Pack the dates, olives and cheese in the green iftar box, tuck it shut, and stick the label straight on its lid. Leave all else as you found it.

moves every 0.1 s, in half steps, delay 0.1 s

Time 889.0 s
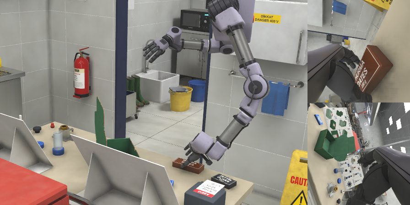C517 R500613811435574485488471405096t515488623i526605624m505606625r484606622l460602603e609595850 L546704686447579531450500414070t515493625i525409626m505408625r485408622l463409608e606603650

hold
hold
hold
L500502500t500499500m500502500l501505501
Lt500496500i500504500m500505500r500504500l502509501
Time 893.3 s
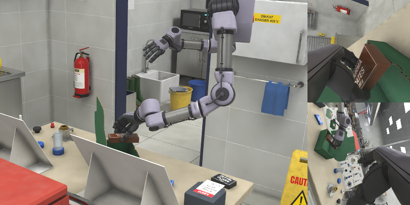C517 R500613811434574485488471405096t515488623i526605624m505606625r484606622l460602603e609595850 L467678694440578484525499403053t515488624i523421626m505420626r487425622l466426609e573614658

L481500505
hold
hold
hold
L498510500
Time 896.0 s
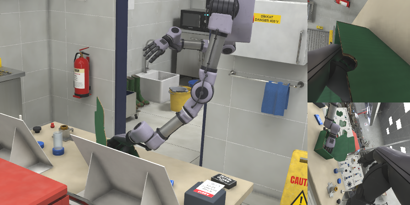C517 R500613811435574485488470405096t515488623i526605624m505606625r484606622l460602603e609595850 L462704694441579484527500404071t515496625i524411626m505411626r485411622l464414610e556616675

L502502500t500499500l500499500
hold
Ll500499500
Li500499500
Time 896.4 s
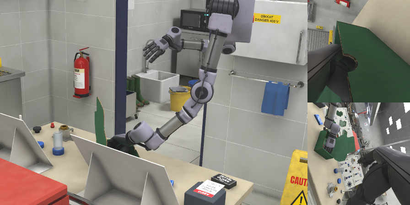C517 R500613811435574485488470405096t515488623i526605624m505606625r484606622l460602603e609595850 L462704694441579484527500404071t515495625i525407625m505411626r485411622l463411609e556616675

Li500501500
L500498502t500502500i500499501m500498500r500498500l500498499
L500490502i500500501
L500478500i500501500
L500460500500500502500i500502500
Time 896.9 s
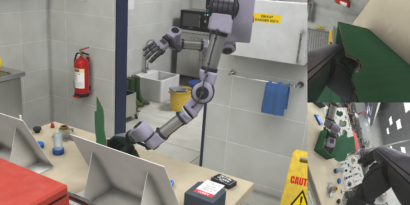C517 R500613811435574485488470405096t515488623i526605624m505606625r484606622l460602603e609595850 L462702694441579483527500404074t515497625i525407626m505409626r485409622l463412609e558616673

L502444502i500502500
L508432503
L512426502t500502500i500499500m500498500r500498500l499495498
L520422503500502500500
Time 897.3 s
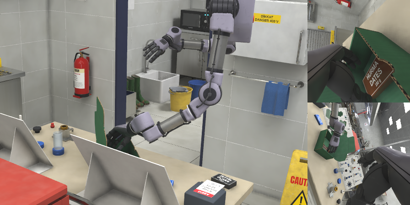C517 R500613811435574485488470405096t515488623i526605624m505606625r484606622l460602603e609595850 L464687695440578483527499404075t515498625i525408626m505408626r485408622l463412609e566616666

L528426502498508498500t500502500i500498500
L545438499495516495500t500502500i500498500m500499500r500498500l499495498
L559454495493524493500
L574476495489532492500
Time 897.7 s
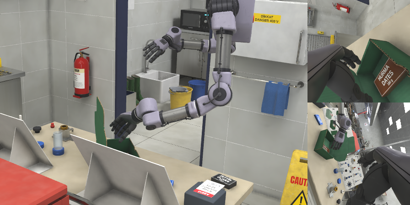C517 R500613811435574485488470405096t515488623i526605624m505606625r484606622l460602603e609595850 L472676695441579486517495402078t515500625i525407626m505407626r485406622l463410609e575613655

L580494494489536490500
L584510495491538491500
L586518493493538493500
L588520494493538493500
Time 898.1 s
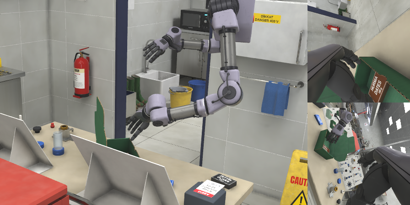C517 R500613811435574485488470405096t515488623i526605624m505606625r484606622l460602603e609595850 L490677694443582495491487401079t515500625i525406626m505407626r485406622l463410609e583609649

L586518495495540493500
R500500500 L584514495499540494500
L588512496501540494500
L588508496503540494500
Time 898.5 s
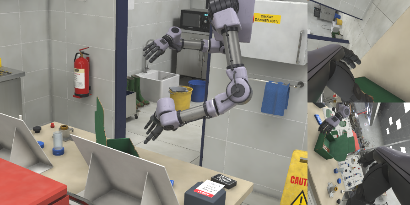C517 R501613811435574485488470405096t515488623i526605624m505606625r484606622l460602603e609595850 L510680693447584511460486410079t515500625i525406626m505407626r485406622l463410609e591606644

L585504497505540497500
L585498497507538497500
L585496499509538497500
L583500497512538498500
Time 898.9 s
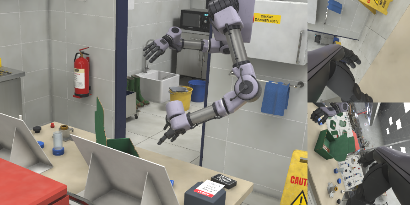C517 R501613811435574485488470405096t515488623i526605624m505606625r484606622l460602603e609595850 L526680693453584527439490422079t515500625i525406626m505407626r485406622l463410609e597601640

L583506497514538500500
L582518497514536500500
L573528499512530500500
L555526501510522500500
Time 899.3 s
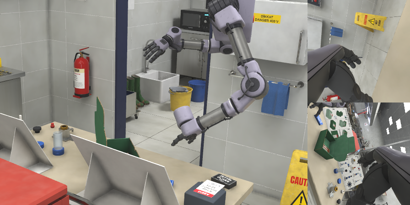C517 R500613811435574485488470405096t515488623i526605624m505606625r484606622l460602603e609595850 L545684693463580547420498440079t515500625i525406626m505407626r485406622l463410609e602599640

L538518500508516499500
L520510499
hold
hold
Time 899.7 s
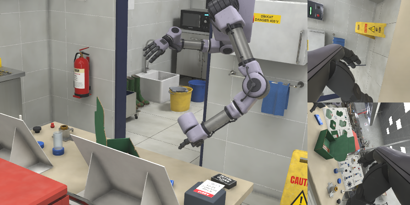C517 R500613811435574485488470405096t515488623i526605624m505606625r484606622l460602603e609595850 L548685693465579551417499445079t515500625i525406626m505407626r485406622l463410609e603599641

hold
B497503502
B490511510
B480522520
B470532530
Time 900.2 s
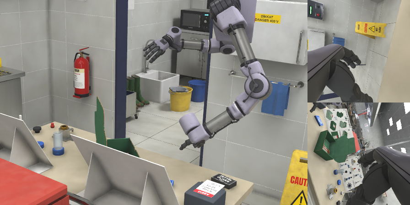C517 R501613804435574483491471405096t515488623i526605624m505606625r484606622l460602603e609595846 L552685688464579550418499442079t515500625i525406626m505407626r485406622l463410609e609600637

B463539537
B459542541
B457544543
B460541539
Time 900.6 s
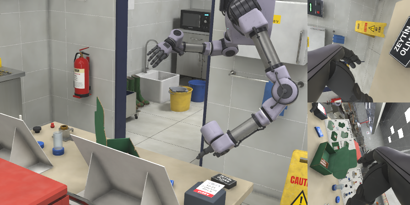C517 R509613769438574475503470404096t515488623i526605624m505606625r484606622l460602603e610595828 L574685660458579545426499432079t515500625i525406626m505407626r485406622l463410609e633600620

B467534533
B477524524
L495500505 B487514514
hold
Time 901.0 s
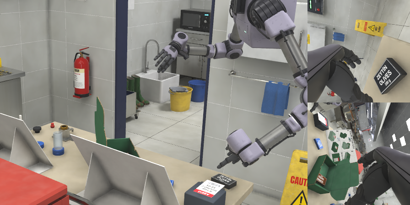C517 R514614753439574472509470405096t515488623i526605624m505606625r484606622l460602603e611595816 L586685649455579542431499428079t515500625i525406626m505407626r485406622l463410609e651599610

hold
hold
hold
hold
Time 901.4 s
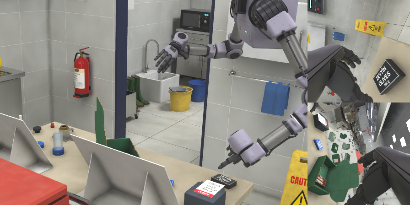C517 R514613754439574472509470405096t515488623i526605624m505606625r484606622l460602603e611595816 L585685649455579542431499428079t515500625i525406626m505407626r485406622l463410609e650600610

hold
L498512502
L495524503t500499500i500501500l500498499
L491542509t500497500m500501499r500501500
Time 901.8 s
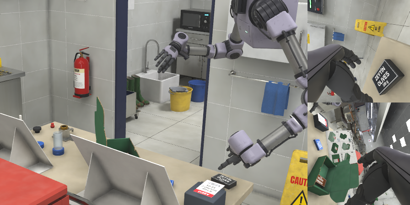C517 R514613754439574472509470405096t515488623i526605624m505606625r484606622l460602603e611595816 L585688649455579543431499428079t515500625i525407626m505407626r485406622l463410609e649601612

L488556510500502500500t500499500m500501500r500500499l500499500
L488560512r500503500
L488556512500502498500t500494500i500503500m500502500r500503500
L493546509t500499500i500501500m500501500r500501500
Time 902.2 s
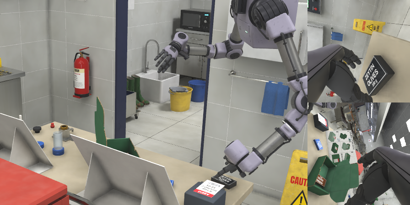C517 R514613754439574472509471405096t515488623i526605624m505606625r484606622l460602603e611595816 L583699652456579544430500429075t515498625i525408626m505408626r485408622l463410609e642607618

L495536507t500498500i500501500r500501500
L497524504t500501500i500501500m500501500
L498516502r500501500
hold
